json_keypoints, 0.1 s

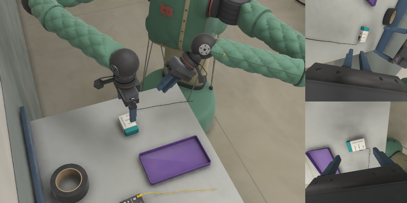R 771 71 976, 0 0 -100, -66 -75 0, 98. L 635 145 972, 53 -47 -71, 53 -47 71, 20. Camera 1436 447 1930, -59 -25 -77, -41 91 2
{"right": {"points": [771.0, 71.2, 1096.3, 809.6, 115.4, 976.1, 731.9, 26.4, 976.5]}, "left": {"points": [571.3, 201.1, 1057.0, 645.7, 135.8, 986.4, 624.5, 154.3, 958.1]}}

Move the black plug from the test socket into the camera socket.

{"done": true}
